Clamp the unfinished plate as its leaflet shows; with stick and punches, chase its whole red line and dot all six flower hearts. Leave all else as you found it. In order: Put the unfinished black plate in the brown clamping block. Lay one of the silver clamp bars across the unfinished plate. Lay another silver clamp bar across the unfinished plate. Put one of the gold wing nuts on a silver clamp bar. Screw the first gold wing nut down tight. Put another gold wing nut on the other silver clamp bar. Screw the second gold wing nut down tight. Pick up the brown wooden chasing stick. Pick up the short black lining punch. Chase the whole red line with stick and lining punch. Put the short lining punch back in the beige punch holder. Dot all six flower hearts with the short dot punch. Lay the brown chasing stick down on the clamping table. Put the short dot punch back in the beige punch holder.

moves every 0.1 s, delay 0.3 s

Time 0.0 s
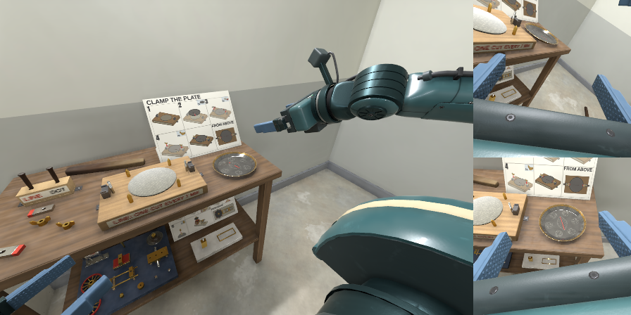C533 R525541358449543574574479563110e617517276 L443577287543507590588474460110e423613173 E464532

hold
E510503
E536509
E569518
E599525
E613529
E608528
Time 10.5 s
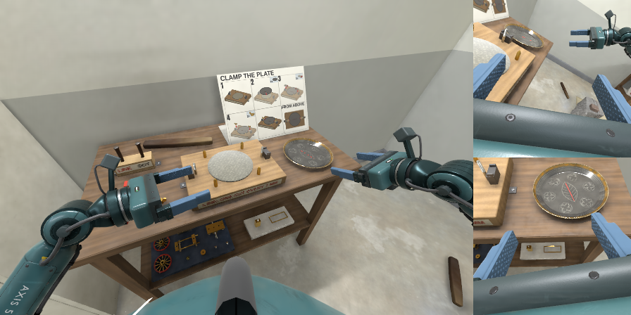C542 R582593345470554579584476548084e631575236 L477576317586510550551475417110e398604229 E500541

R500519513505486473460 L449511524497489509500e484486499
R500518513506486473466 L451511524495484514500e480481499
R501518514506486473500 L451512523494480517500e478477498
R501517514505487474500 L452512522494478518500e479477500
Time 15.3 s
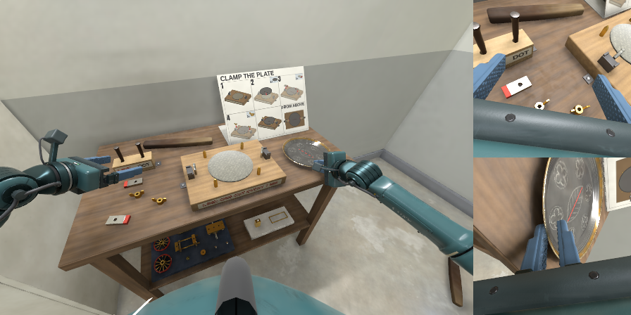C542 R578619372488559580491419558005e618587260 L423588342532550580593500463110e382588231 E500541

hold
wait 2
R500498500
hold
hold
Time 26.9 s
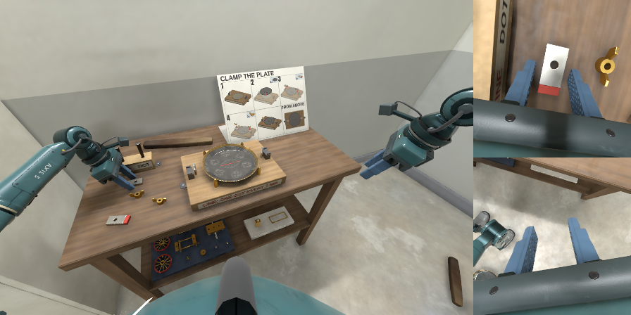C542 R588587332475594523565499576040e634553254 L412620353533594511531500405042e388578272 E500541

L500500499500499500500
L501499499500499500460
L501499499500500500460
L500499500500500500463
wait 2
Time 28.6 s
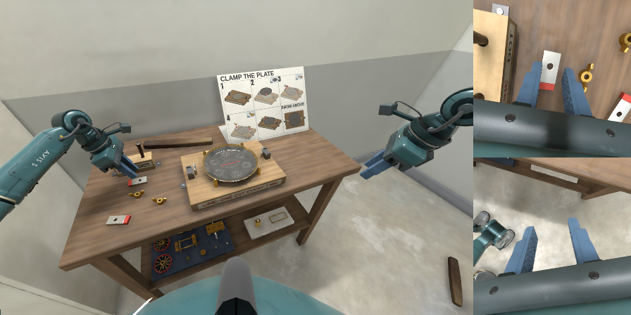C542 R588587332475594523565498576040e634553254 L422605354532594511532500405019e390574278 E500541

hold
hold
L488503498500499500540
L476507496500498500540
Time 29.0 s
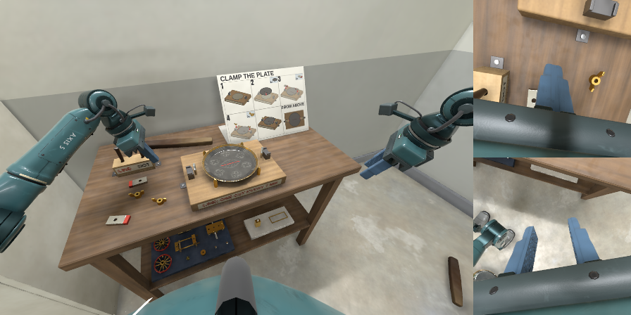C542 R588587332475594523565499576040e634553254 L438597357531594511533500405000e396573285 E500541

L462511493500498500540
L456513492500498499500
L458511493500498499500
L467509494500498500500
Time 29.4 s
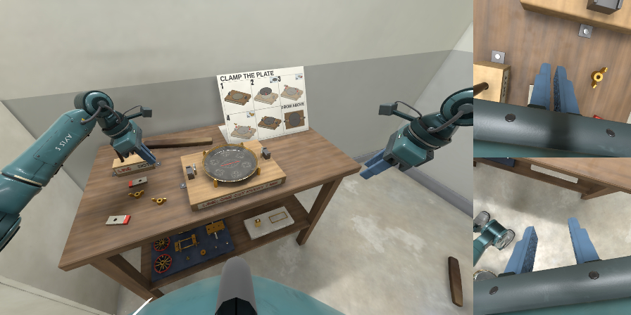C542 R588587332475594523565499576040e634553254 L431599356532594512534500406016e392573281 E500541

L482505496
L494502499
hold
hold
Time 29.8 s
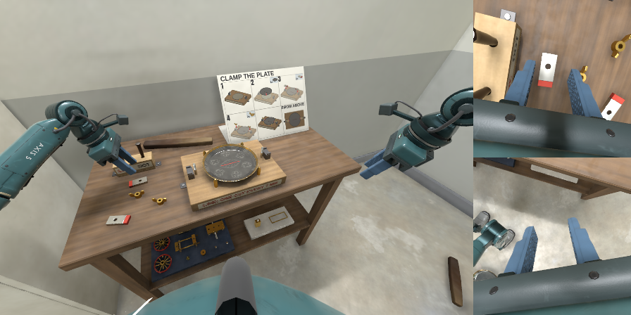C542 R588587332475594523565499576040e634553254 L416603353532594513537500407042e386572274 E500541

L500509500500499500500
L501520499500497500500
L501530499
L501532499500498500500
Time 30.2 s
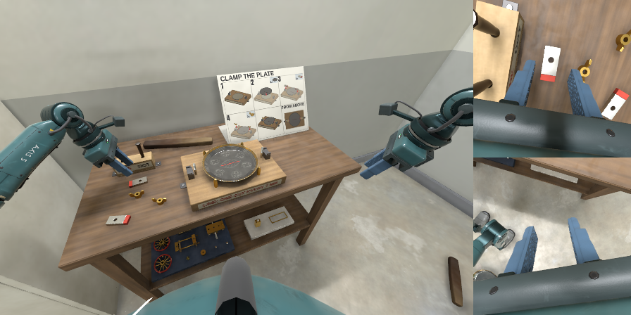C542 R588587332475594523565499576040e634553254 L415604354532594513537500407042e386573274 E500541

L500529500
L500522500
L500512500
hold
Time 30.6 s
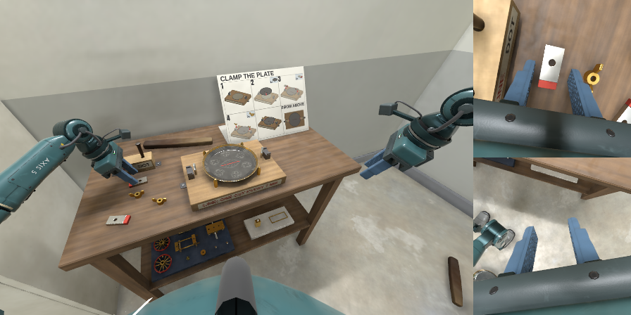C542 R588587332475594523565499576040e634553254 L416617353531594514540500408042e387577272 E500541

hold
L500499500500500500460
L500499500500500500460
L500500500500500500461
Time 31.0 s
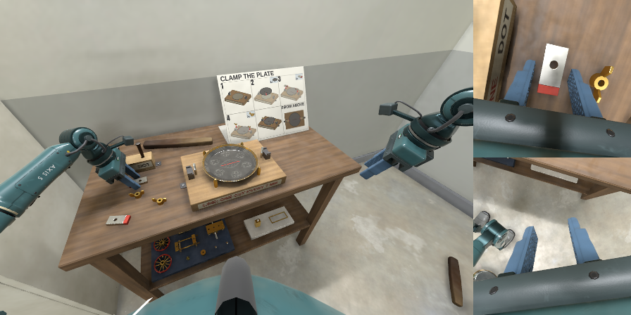C542 R588587332475594523565499576040e634553254 L416620353531594514540500408042e387578271 E500541

L500500500
hold
hold
hold
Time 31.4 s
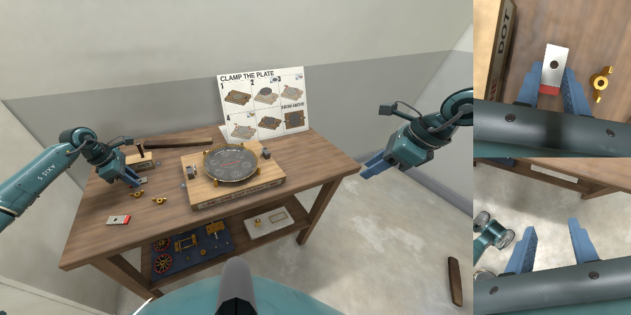C542 R588587332475594523565499576040e634553254 L416620353531594514540500408025e387578271 E500541

hold
L503485501
L508469502
L523459505e506494514
L539460508
L552464511
L556468511500501500500
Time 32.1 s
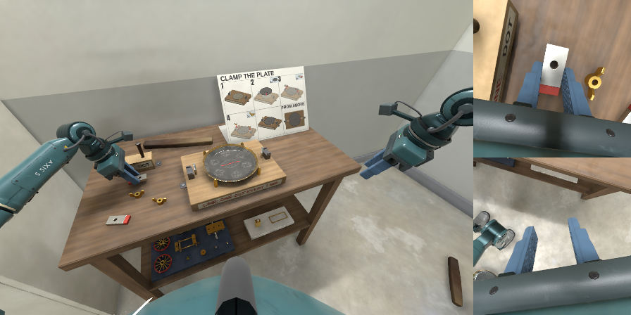C542 R588587332475594523565499576040e634554254 L418612354531594514540500408025e388575274 E500541

L559477511
L561484512500501499500
L563492512500502499500
L564497512
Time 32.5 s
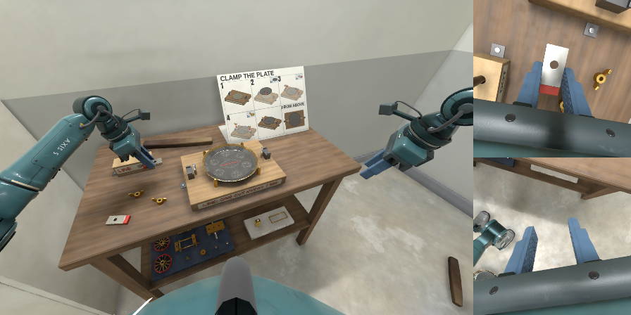C542 R588587332475594523565498576040e634553254 L439597358531594513540500408025e398574286 E500541

L563499512e542501523
L563499512501501500500
L563500512500502500500
L563500512
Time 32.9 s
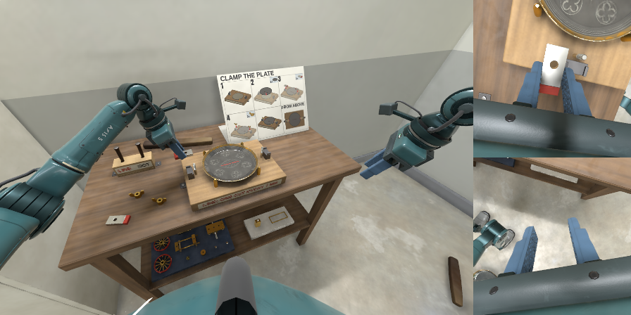C542 R588587332475594523565498576040e634553254 L465595363532594512538500407025e414573298 E500541

L564500512501501499500
L561499511
L553499510
L541499508
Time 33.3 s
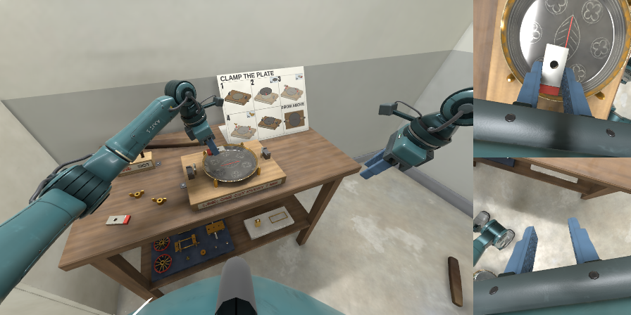C542 R588587332475594523565498576040e634553254 L492595367532594511536499407025e434569305 E500541

L524500505500501500500
hold
hold
hold
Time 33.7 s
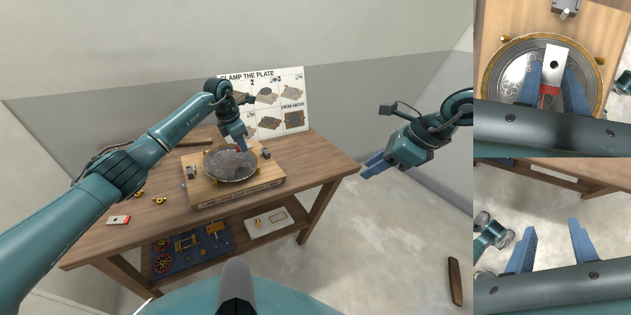C542 R588587332475594523565498576040e634553254 L512594371532594512535500406025e449564308 E500541

hold
L510499503
L519499507
L526498510
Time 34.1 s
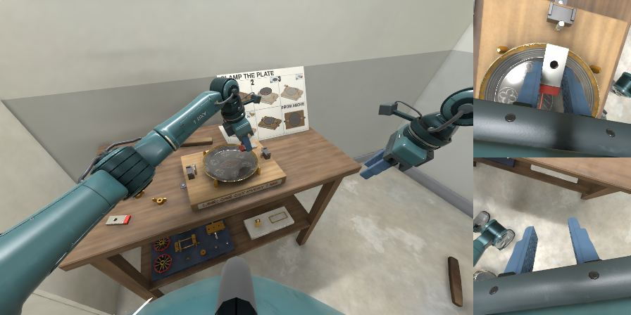C542 R588587332475594523565499576040e634553254 L513594371532594512535500406025e450563308 E500541

L525499510
L518503507501499500500
L509508503
L503511501
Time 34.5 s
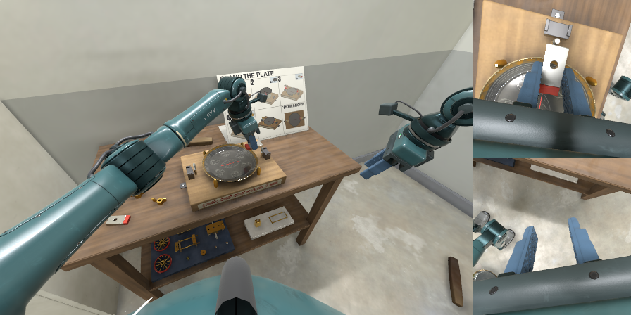C542 R588587332475594523565499576040e634553254 L521594374532594511535499406025e461557308 E500541

L501511500
L500507500
hold
hold
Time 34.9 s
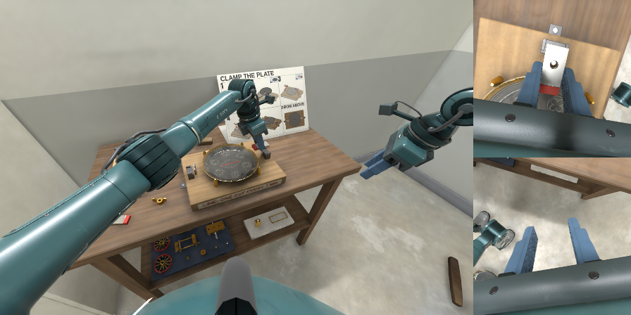C542 R588587332475594523565498576040e634553254 L524597375532594512535500406025e465557307 E500541

hold
L500500500
L500503500
L500505500
L500506500
L500506500
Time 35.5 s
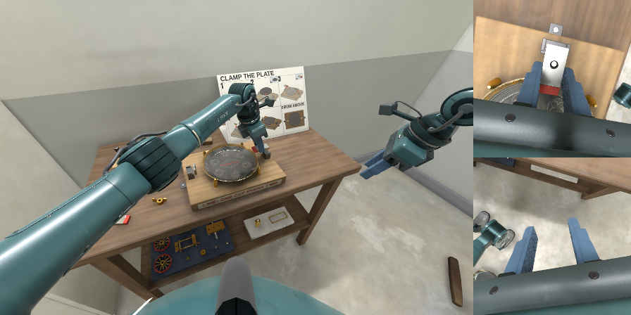C542 R588587332475594523565499576040e634553254 L524599376532594512535500406025e464557307 E500541

L500506500
L500506499
L500505499
L500505500
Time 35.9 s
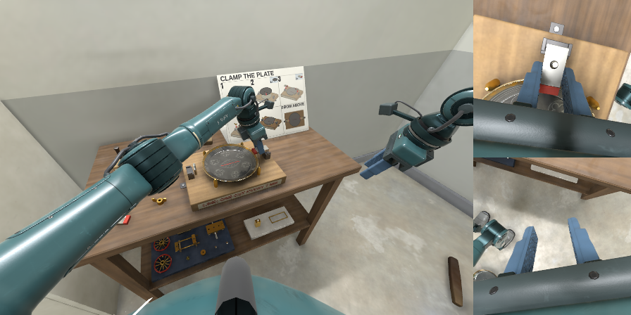C542 R588587332475594523565499576040e634553254 L524602376532594512535500406025e465558307 E500541

L500505501
L500500500
hold
hold
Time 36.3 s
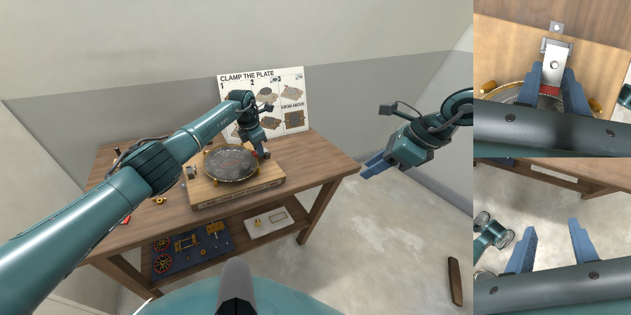C542 R588587332475594523565498576040e634553254 L524603376532594512535500406025e465559307 E500541

hold
hold
hold
L500500500500500500513
hold
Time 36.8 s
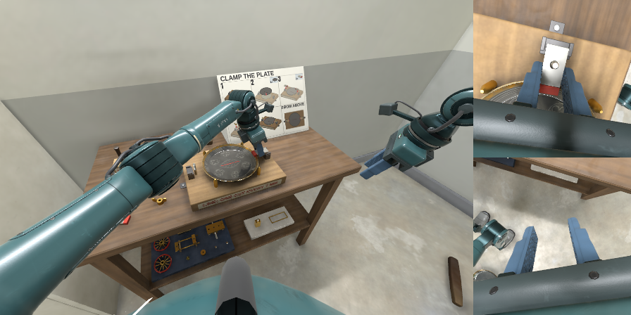C542 R588587332475594523565499576040e634553254 L524603376532594512535500406025e465559307 E500541

hold
hold
hold
hold
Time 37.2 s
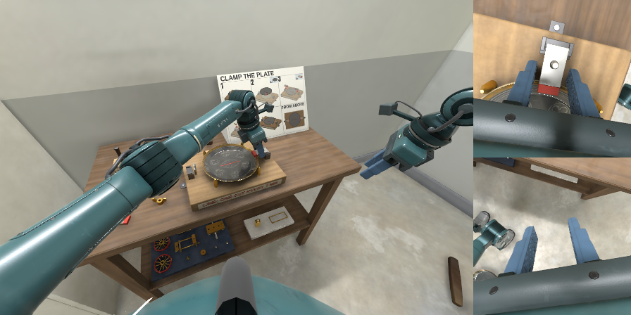C542 R588587332475594523565499576040e634553254 L524603375532594512535500406038e465559307 E500541

L500486501
L500472501
L500464501
L500469500
L500481500
L500493500
